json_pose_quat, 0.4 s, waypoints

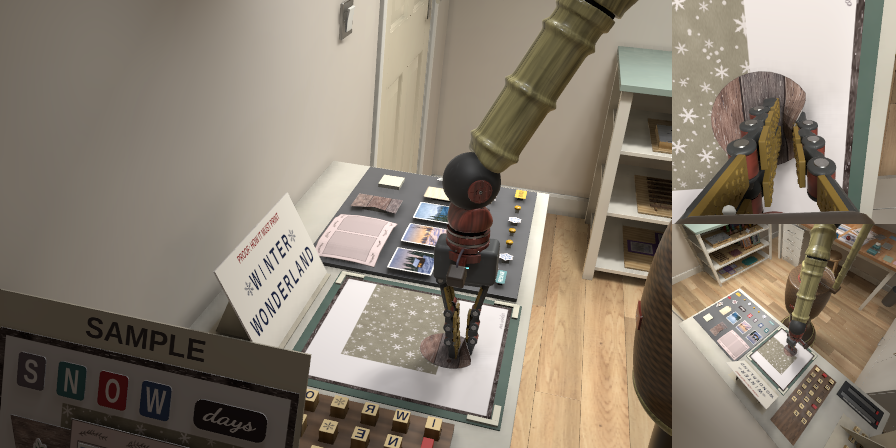R 488 247 23, -6 -1 -100, -100 0 6, 12. Base. Camera 415 1258 729, 24 -86 -45, -96 -29 4
{"arm": {"position": [0.488, 0.247, 0.023], "rotation": [0.023, 0.706, -0.707, -0.019], "gripper": 0.012}, "base": [0.000, 0.000, 0.000]}

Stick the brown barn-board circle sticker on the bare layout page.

{"arm": {"position": [0.480, 0.246, 0.021], "rotation": [0.023, 0.706, -0.707, -0.018], "gripper": 0.032}}
